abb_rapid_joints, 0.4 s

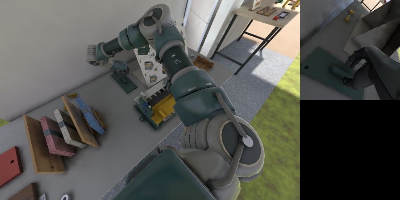R joints 101 26 -127 74 -97 89 -44, 621 -231 56, 0 0 -100, 2 -100 0, 30, tips 15 24 125, 24 69 125, 6 69 125, -10 40 66, -22 39 60. Torso joints 637. Base. Head -39 57. Camera 107 -46 547, 42 -35 -84, -63 -77 0
MoveAbsJ [101.4,25.7,-126.6,74.2,-97.5,89.0,-43.9], vmax, fine, tool0;
g_MoveTo 29.9;
Set_thumb [14.7,24.3,124.5];
Set_index [23.9,68.9,125.4];
Set_middle [6.2,69.4,125.4];
Set_ring [-10.1,40.2,65.6];
Set_little [-21.6,38.7,59.6];
Set_torso [637.3];
Set_base [0.0,0.0,0.0];
Set_head [-39.3,56.6];

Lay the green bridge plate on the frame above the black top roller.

MoveAbsJ [96.6,25.3,-125.1,71.6,-100.0,87.6,-43.2], vmax, fine, tool0;
g_MoveTo 22.3;
Set_thumb [14.7,29.3,124.5];
Set_index [23.9,64.9,125.4];
Set_middle [6.2,65.4,125.4];
Set_ring [-10.1,40.1,65.6];
Set_little [-21.4,38.7,59.6];
Set_torso [635.2];
